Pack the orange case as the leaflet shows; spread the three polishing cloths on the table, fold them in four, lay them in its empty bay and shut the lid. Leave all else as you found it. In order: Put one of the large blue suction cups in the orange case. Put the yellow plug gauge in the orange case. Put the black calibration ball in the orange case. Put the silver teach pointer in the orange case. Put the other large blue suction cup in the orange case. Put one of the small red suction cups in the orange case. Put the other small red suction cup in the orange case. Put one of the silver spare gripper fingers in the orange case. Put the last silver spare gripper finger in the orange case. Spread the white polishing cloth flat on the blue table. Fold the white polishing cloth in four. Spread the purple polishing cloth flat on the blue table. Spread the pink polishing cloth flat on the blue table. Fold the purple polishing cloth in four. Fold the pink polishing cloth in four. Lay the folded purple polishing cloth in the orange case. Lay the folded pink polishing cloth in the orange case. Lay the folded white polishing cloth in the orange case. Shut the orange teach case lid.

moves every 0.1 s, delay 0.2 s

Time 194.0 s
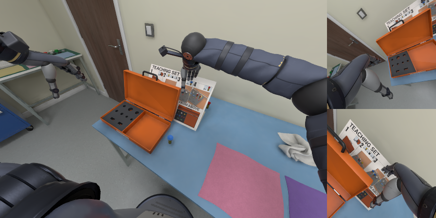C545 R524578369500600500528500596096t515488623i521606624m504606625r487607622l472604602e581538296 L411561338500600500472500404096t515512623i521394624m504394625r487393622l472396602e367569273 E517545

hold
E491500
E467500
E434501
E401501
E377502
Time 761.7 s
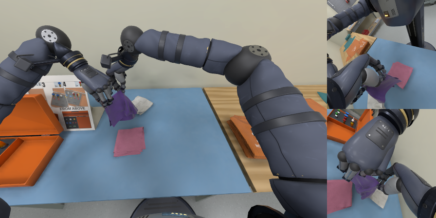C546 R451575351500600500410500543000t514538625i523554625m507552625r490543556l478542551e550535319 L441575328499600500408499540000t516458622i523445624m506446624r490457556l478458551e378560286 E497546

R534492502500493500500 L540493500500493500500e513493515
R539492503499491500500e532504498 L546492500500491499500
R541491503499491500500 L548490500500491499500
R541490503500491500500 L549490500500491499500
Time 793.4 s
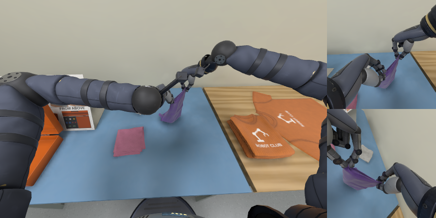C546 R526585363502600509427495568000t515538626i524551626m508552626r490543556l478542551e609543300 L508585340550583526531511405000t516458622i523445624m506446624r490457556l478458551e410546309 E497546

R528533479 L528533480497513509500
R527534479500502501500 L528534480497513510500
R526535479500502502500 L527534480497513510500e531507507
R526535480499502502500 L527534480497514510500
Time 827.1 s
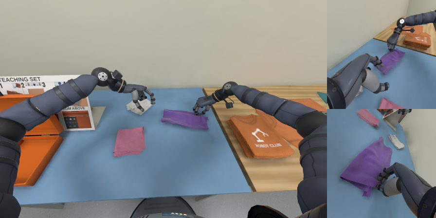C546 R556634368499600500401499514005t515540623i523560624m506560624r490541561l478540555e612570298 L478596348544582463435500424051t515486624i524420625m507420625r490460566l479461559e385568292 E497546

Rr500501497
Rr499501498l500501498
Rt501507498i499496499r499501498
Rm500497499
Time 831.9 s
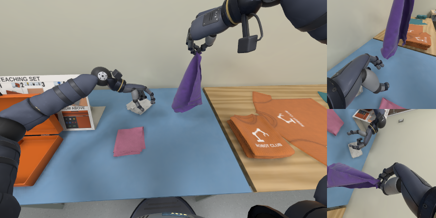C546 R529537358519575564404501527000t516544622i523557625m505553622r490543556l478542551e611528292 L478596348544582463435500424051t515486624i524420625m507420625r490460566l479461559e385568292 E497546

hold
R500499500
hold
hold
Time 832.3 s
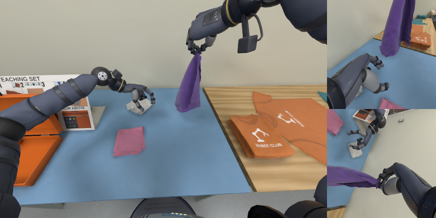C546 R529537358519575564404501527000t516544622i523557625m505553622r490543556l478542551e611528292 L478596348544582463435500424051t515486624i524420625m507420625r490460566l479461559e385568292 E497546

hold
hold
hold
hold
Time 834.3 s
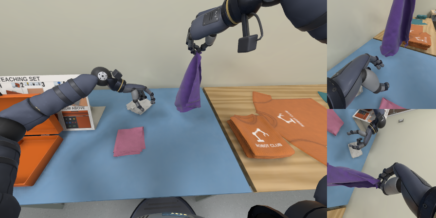C546 R529537358519575564404501527000t516544622i523557625m505553622r490543556l478542551e611528292 L478596348544582463435500424051t515486624i524420625m507420625r490460566l479461559e385568292 E497546

hold
hold
hold
hold
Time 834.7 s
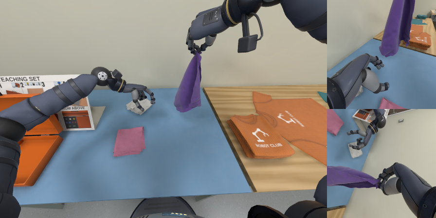C546 R529537358519575564404501527000t516544622i523557625m505553622r490543556l478542551e611528292 L478596348544582463435500424051t515486624i524420625m507420625r490460566l479461559e385568292 E497546

hold
hold
hold
hold
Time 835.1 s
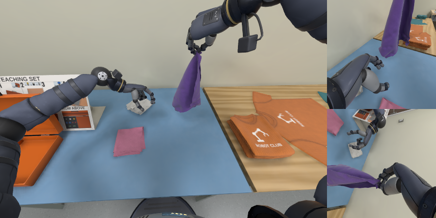C546 R529537358519575564404501527000t516544622i523557625m505553622r490543556l478542551e611528292 L478596348544582463435500424051t515486624i524420625m507420625r490460566l479461559e385568292 E497546

hold
hold
hold
hold
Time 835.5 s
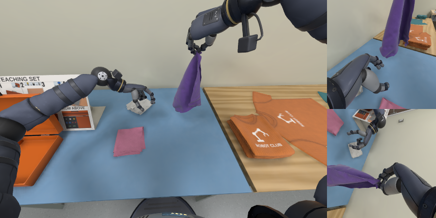C546 R529537358519575564404501527000t516544622i523557625m505553622r490543556l478542551e611528292 L478596348544582463435500424051t515486624i524420625m507420625r490460566l479461559e385568292 E497546

hold
hold
hold
hold
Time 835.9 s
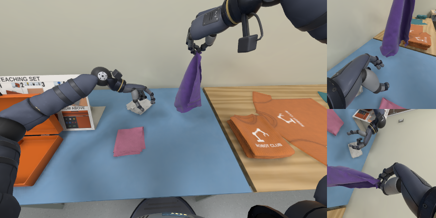C546 R529537358519575564404501527000t516544622i523557625m505553622r490543556l478542551e611528292 L478596348544582463435500424051t515486624i524420625m507420625r490460566l479461559e385568292 E497546

hold
hold
hold
hold
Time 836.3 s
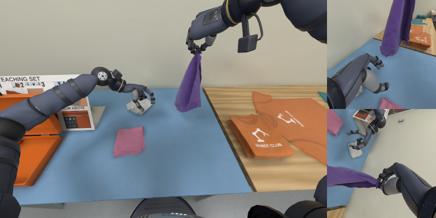C546 R529537358519575564404501527000t516544622i523557625m505553622r490543556l478542551e611528292 L478596348544582463435500424051t515486624i524420625m507420625r490460566l479461559e385568292 E497546

hold
hold
hold
hold
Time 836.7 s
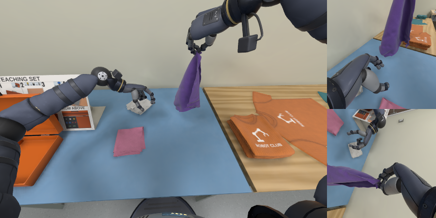C546 R529537358519575564404501527000t516544622i523557625m505553622r490543556l478542551e611528292 L478596348544582463435500424051t515486624i524420625m507420625r490460566l479461559e385568292 E497546

hold
hold
hold
hold
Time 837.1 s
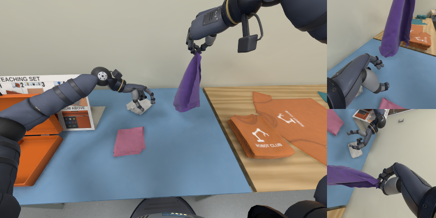C546 R529537358519575564404501527000t516544622i523557625m505553622r490543556l478542551e611528292 L478596348544582463435500424051t515486624i524420625m507420625r490460566l479461559e385568292 E497546

hold
hold
hold
hold
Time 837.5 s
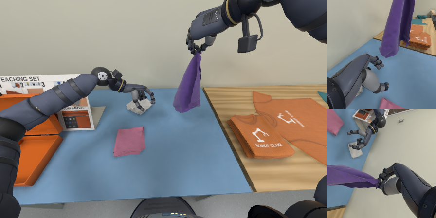C546 R529537358519575564404501527000t516544622i523557625m505553622r490543556l478542551e611528292 L478596348544582463435500424051t515486624i524420625m507420625r490460566l479461559e385568292 E497546

hold
hold
hold
L502499499499498499500
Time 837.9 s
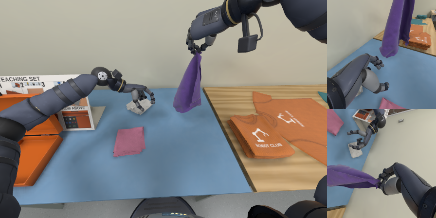C546 R529537358519575564404501527000t516544622i523557625m505553622r490543556l478542551e611528292 L478596348544582463435500424051t515486624i524420625m507420625r490460566l479461559e385568292 E497546

L504497498498496499500
L507495497498494498500
L510493497498491496500
L513491495497488495500
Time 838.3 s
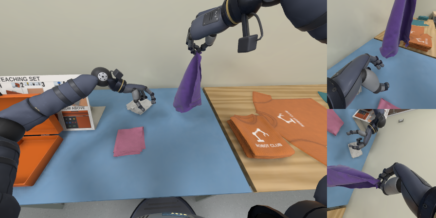C546 R529537358519575564404501527000t516544622i523557625m505553622r490543556l478542551e611528292 L479595347546581463438499422051t515486624i524420625m507420625r490460566l479461559e384568292 E497546

L515490495496486495500t500498500
L516490494495486495500t500499500i500501500
L516490494495486495500e497488499
L516490494496485495500m500501500e497488499
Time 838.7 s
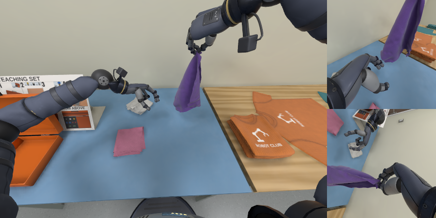C546 R529537358519575564404501527000t516544622i523557625m505553622r490543556l478542551e611528292 L486591346557575468453499412051t515486624i524420625m507420625r490460566l479461559e383567291 E497546

L516490494496485494500t500499500m499500500
L516490493496486494500t501500500m500501500
L516490494496486494500t500499500
L517490494495486494500m500501500
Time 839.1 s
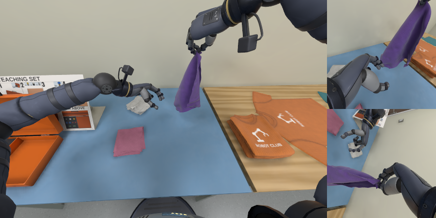C546 R529537358519575564404501527000t516544622i523557625m505553622r490543556l478542551e611528292 L493587343569569477472497404050t515485624i524421625m506420625r490460566l479461559e383563291 E497546

L517490494495485495500
L517490493495485495500i500501500
L517490493496485494500
L517490494496486494500
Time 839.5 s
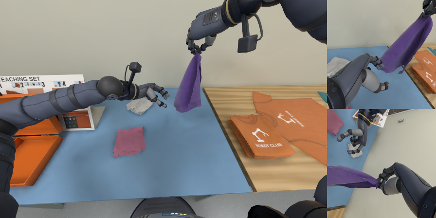C546 R529537358519575564404501527000t516544622i523557625m505553622r490543556l478542551e611528292 L500582341578562489492492401049t515485624i524421625m506421625r490460566l479461559e385562293 E497546

L518491494496486494500e520501515
L522494495496486495500i500501500m500501500
L527500496496488496500
L527506499497493497500
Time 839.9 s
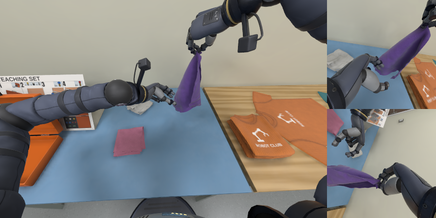C546 R529537358519575564404501527000t516544622i523557625m505553622r490543556l478542551e611528292 L508578339584555503512486402048t515485624i524422625m506421625r490460566l479461559e392564298 E497546

L524511501
L518511501
L512508501
L506504500
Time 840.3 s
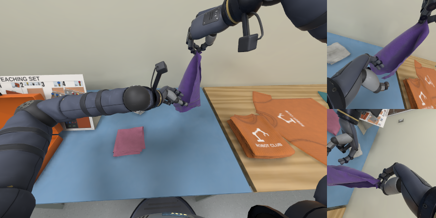C546 R529537358519575564404501527000t516544622i523557625m505553622r490543556l478542551e611528292 L519580339585552508520482404047t515485624i524422625m506422625r490460566l479461559e403567306 E497546

hold
hold
hold
hold
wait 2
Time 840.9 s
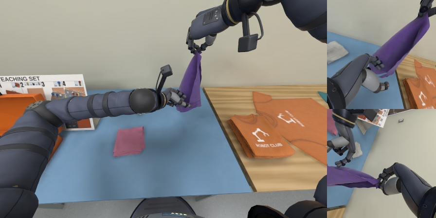C546 R529537358519575564404501527000t516544622i523557625m505553622r490543556l478542551e611528292 L521582339585552508520482404047t515485624i524422625m506422625r490460566l479461559e407569307 E497546

hold
hold
hold
hold
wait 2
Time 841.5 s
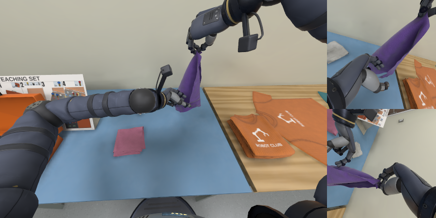C546 R529537358519575564404501527000t516544622i523557625m505553622r490543556l478542551e611528292 L521582339585552508520482404047t515485624i524422625m506422625r490460566l479461559e407569307 E497546

L506506501501499500500
L511512503t500499500e512504504
L515513502t500495500i500502500m500502500r500500499
L515510502t500497500i500503500m500503500r500500501
L512509501t500499500i500501500m500501500r500500501
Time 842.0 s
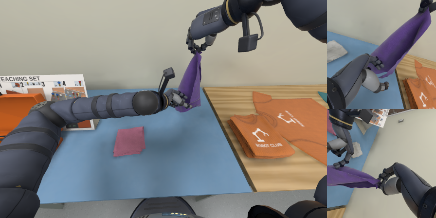C546 R529537358519575564404501527000t516544622i523557625m505553622r490543556l478542551e611528292 L523585340585552509521483404047t515485624i524422625m506422625r490460566l479461559e409570308 E497546

L509506500t500495500i500503500m500502500r500500499l500500499
Lt500498500m500502500r500500499l501500500
L502500500t500496500
Lt500501500r500500501l500500501
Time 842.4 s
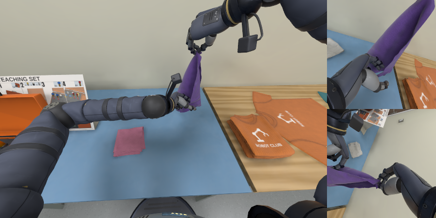C546 R529537358519575564404501527000t516544622i523557625m505553622r490543556l478542551e611528292 L529588341585552509521483404041t515481624i524425625m506424625r490460566l479461559e414573309 E497546

Lt500496500i500502500m500501500r500499500l499500500
Lt500498500i500503500m500503500r500500501l500500501
Lt500496500i500505500m500504500
Lt500496500i500505500m500504500l501500500
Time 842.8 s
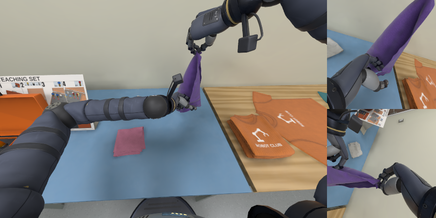C546 R529537358519575564404501527000t516544622i523557625m505553622r490543556l478542551e611528292 L529588341585552509521483404036t515478624i524427625m506427625r490460566l478461560e415573310 E497546

Lt500496500i500505500m500504500
Lt500496500m500504500
Lt500499500i500501500m501500500
Lt500494498i500503499m500502499r500500498l500500499
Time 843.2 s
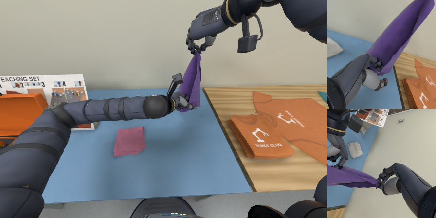C546 R529537358519575564404501527000t516544622i523557625m505553622r490543556l478542551e611528292 L529588341585552509521483404026t515473624i524433625m506431625r490460567l479461560e415573310 E497546

Lt500499500i500501500m500502500r500500499l499500500
Lt500497500i500502500l500500499
Lt500494498i500503499m500503499r500499498l500499498
Lt500502500i500499500m500499500r500500501l501500500
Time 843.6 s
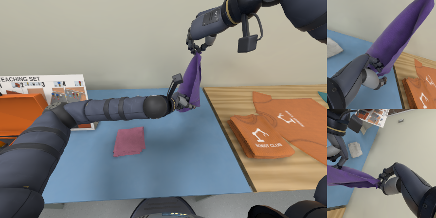C546 R529537358519575564404501527000t516544622i523557625m505553622r490543556l478542551e611528292 L529588341585552509521483404019t515470624i524436625m506434625r490460565l478461559e415573310 E497546

Lt500499500i500501500m500501500r500500501
Lt500502502m500501501
Lt500498501i500503501m500504501
Lt500497501i500503501m500504501
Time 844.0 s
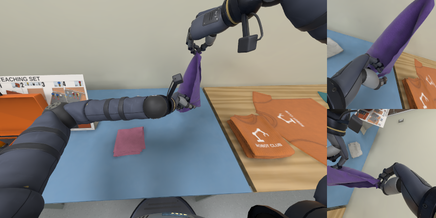C546 R529537358519575564404501527000t516544622i523557625m505553622r490543556l478542551e611528292 L529588341585552509521483404017t515468624i524437625m506435625r490460566l479461559e415573310 E497546

Lt500495500i500504500m500505500
Lt500495500i500506500m500506500
Lt500495500i500506500m500506500
Lt500495500i500506500m500505500
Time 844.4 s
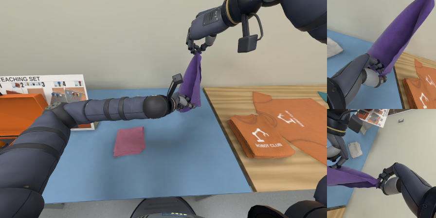C546 R529537358519575564404501527000t516544622i523557625m505553622r490543556l478542551e611528292 L529588341585552509521483404009t515465625i524441626m506441625r490460566l479461559e415573310 E497546

Lt500495500i500507500m500506500
Lt500495500i500507499m500506500
Lt500493499i500507498m500506499
Lt500494498i499504499m500504498
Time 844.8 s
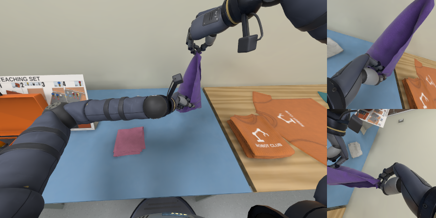C546 R529537358519575564404501527000t516544622i523557625m505553622r490543556l478542551e611528292 L529588341585552509521483404000t515461625i524447626m506446626r490460566l479461559e415573310 E497546

Lt500488496i498507498m499506497r500500499l500500499
Lt501482494i496509497m499509496r500500497l500500497
Lt502480493i497510496m499509495
Lr500500497
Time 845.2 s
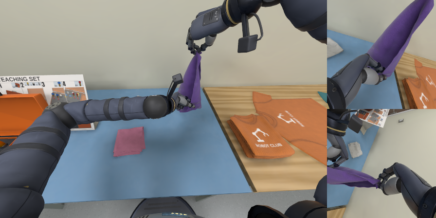C546 R529537358519575564404501527000t516544622i523557625m505553622r490543556l478542551e611528292 L529588341585552509521483404000t515462626i525449626m507448626r490460565l479461559e415573310 E497546

Lr500500497l501499498
Ll501499498
Lr500500497l501499498
Lr500500497l500500498
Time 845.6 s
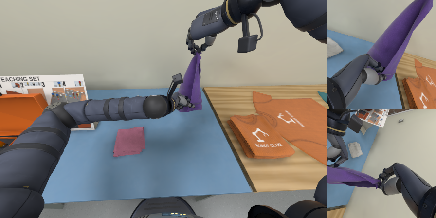C546 R529537358519575564404501527000t516544622i523557625m505553622r490543556l478542551e611528292 L529588341585552509521483404000t515461626i526449626m507449626r490460561l479460555e415573310 E497546

Ll500500498
Lr500499498l500500498
Lr500499498l500499498
hold
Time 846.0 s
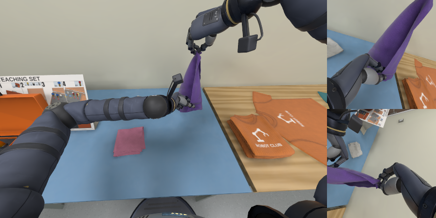C546 R529537358519575564404501527000t516544622i523557625m505553622r490543556l478542551e611528292 L529588341585552509521483404000t515461626i526449626m507449626r490460558l479460553e415573310 E497546

Lr500499499l500499499
Ll500499499
Lr499499499
Lr499499499
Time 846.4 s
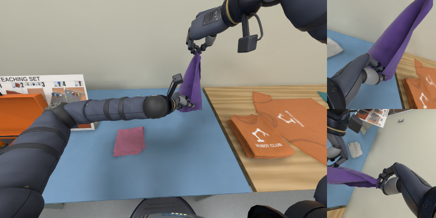C546 R529537358519575564404501527000t516544622i523557625m505553622r490543556l478542551e611528292 L529588341585552509521483404000t515461626i526449626m507449626r490459557l478459551e415573310 E497546

L499500499r499498499
R502499499499501501500 L498499499500501501500
R504497498498503501500 L496497498500501502500r500499500
R506495497497505501500 L494495496499502503500
R508495496496506502500 L493493495499503505500
R510494495495508503500 L491491495499504506500
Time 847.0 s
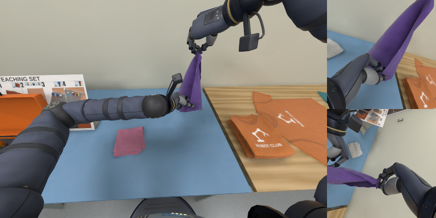C546 R530537358519576562404500529000t516544622i523557625m505553622r490543556l478542551e611528292 L528588340584553509520483404000t515461626i526449626m507449626r490457556l478458550e414572309 E497546

R512494495494509503500 L489490494499504506500
R512494494493509503500 L489490493499504507500
R512495494493509503500 L489489493499505507500
R512496494494509503500 L489489494499505507500e493480498
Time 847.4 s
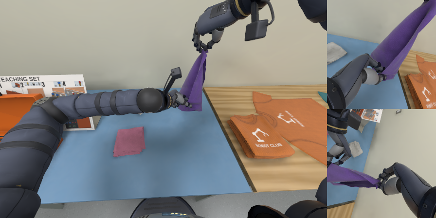C546 R534535356523581555408499539000t516544622i523557625m505553622r490543556l478542551e611526291 L524585338580560504517483403000t515461626i526449626m507449626r490457556l478458550e411566309 E497546

R512497494494510503500 L490489495499505507500e493479498
R511498493494510503500 L490489495499504507500
R511499493493509503500 L490488495499504507500
R511501493493509503500 L490489495499505507500
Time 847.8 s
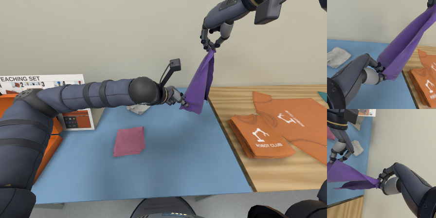C546 R540533353525587543414499552000t516544622i523557625m505553622r490543556l478542551e612525289 L520581335574568497512483402000t515461626i526449626m507449626r490457556l478458551e408558308 E497546

R511501493494509504500 L491489495499505506500
R511502493494509504500 L491489495499504506500
R511503493493509503500 L491489496499504507500
R510504492493510503500 L492490496499505507500
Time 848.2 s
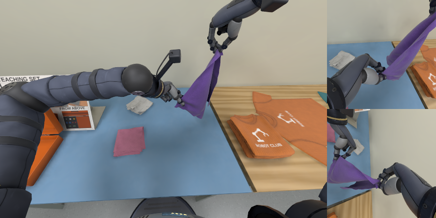C546 R544533349526591531422501563000t516545622i523557625m505553622r490543556l478542551e614525287 L515576332566574492507483402000t515461626i526449626m507449626r490457556l478458550e406552307 E497546

R510505492494510503500 L492490496499505507500
R509507492494509503500 L493490496498504507500
R509508492493509503500 L493490496499504507500
R509510492493509503500 L494491495499505507500
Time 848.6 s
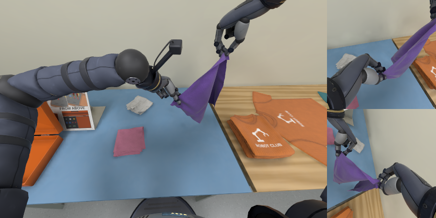C546 R549535346525595519432503573000t515545622i523557625m505553622r490543556l478542551e615525285 L511572330558580487502482402000t515461626i526449626m507449626r490457556l478458550e405546306 E497546

R508510492494509503500e506502493 L494491496499505507500
R507511492494509503500e506502493 L495491497499504507500
R507511491493509503500 L495492497499504507500
R507513491493509503500 L495493496499504507500
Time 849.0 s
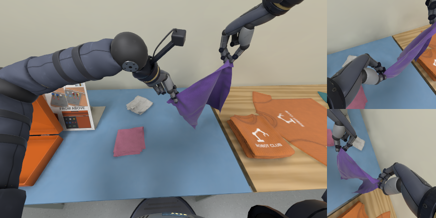C546 R553540342522597507442508581000t515545622i523557625m505553622r490543556l478542551e617527283 L508568328548586482498480402000t514461626i526450626m507449626r490457556l478458550e405542306 E497546

R507514491494509503500 L496492496499505506500
R506514491494509504500 L497492497499505506500
R506515491493509504500 L497492497499504507500
R505516491493509503500 L498493496499504507500e507487499
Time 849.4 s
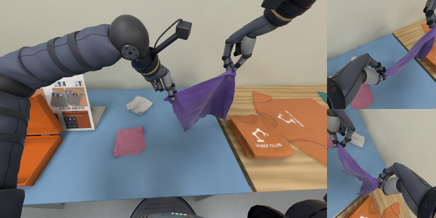C546 R555545337517598495452513587000t515545622i523557625m505553622r490543556l478542551e620529281 L506565327539590478494478403000t514461626i526450626m507449626r490457556l478458550e407538306 E497546

R505516491494509503500 L498494497499504507500
R503516490494509503500 L499494497499505507500
R503516490494509503500 L499494498499505507500
R502515492494508503500 L500495498499504506500
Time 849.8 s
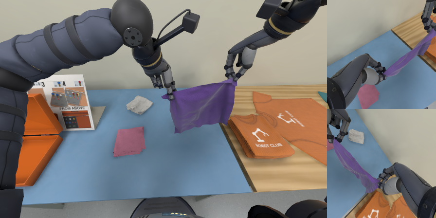C546 R557552333511598483464519591000t515545622i523557625m505553622r490543556l478542551e622532279 L504562325528592474490476403000t514461626i526450626m507449626r490457556l478458550e410533305 E497546

R502512493495506502500 L500496498499503504500
R501509495496505502500 L500497498499502503500
R500506497 L500497499500501502500
R500503498
